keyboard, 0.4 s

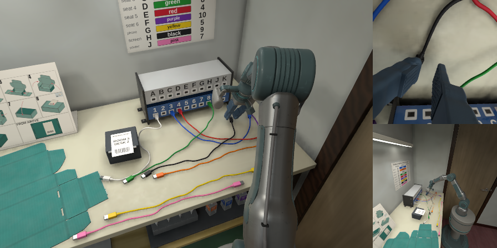R 169 677 808, -25 94 25, -96 -20 -22, 21. Base. Camera 724, -1 67 75, 100 2 0

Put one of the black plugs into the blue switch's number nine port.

> d2 f24 w2 e4
